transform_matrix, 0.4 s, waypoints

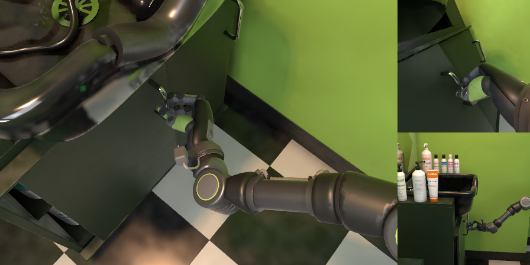R 747 -156 557, 93 13 -34, 14 -99 0, 5, tips 17 35 113, 25 56 111, 6 57 114, -11 54 112, -28 77 99. Camera 472 80 1259, 25 -30 -92, -76 -64 0
matrix: 0.339 0.136 0.931 0.747 0.044 -0.991 0.129 -0.156 0.940 -0.003 -0.342 0.557; gripper: 0.005; thumb: 0.017 0.035 0.113; index: 0.025 0.056 0.111; middle: 0.006 0.057 0.114; ring: -0.011 0.054 0.112; little: -0.028 0.077 0.099

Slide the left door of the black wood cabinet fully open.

matrix: 0.340 0.133 0.931 0.747 0.042 -0.991 0.126 -0.266 0.939 -0.004 -0.343 0.557; gripper: 0.000; thumb: 0.019 0.056 0.105; index: 0.024 0.049 0.109; middle: 0.006 0.053 0.112; ring: -0.011 0.050 0.110
